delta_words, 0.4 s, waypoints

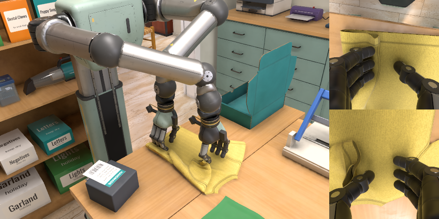R 123 672 770, 9 99 7, 71 -11 70, 30, tips 0 -25 145, 23 23 146, 0 23 147, -23 23 146. L -40 685 875, -4 100 -3, 72 5 69, 30, tips 0 25 145, 23 -23 147, 0 -23 146, -23 -23 147. Base. Camera 706, -4 52 85, 100 7 0

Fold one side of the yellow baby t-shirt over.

R left 1 close 1t500500500i500500500m500500500r500500500 L left 3 down 1 near 2 open 9t500506499i500496500m500495500r500494500 B499501500
